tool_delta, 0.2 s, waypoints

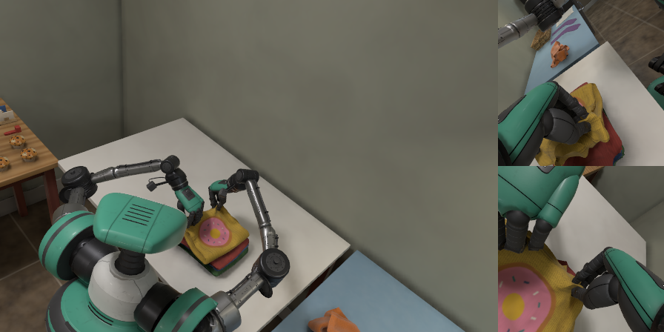R 67 1054 1070, 5 100 -4, -78 6 62, 2, tips 16 36 125, 22 54 127, 4 53 128, -12 47 122, -28 49 109. L -28 1050 962, 6 100 -4, -79 8 60, 1, tips 15 -35 125, 21 -52 126, 3 -51 127, -13 -48 122, -27 -49 109. Base. Camera 1197, 11 61 78, 98 -18 0

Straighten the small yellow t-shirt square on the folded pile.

R497500508484500500499t505542477i497474487m501484491r500500500l500501500 L500501508484500500499t506457476i497527487m503514492r500501500l500499500 B500500500
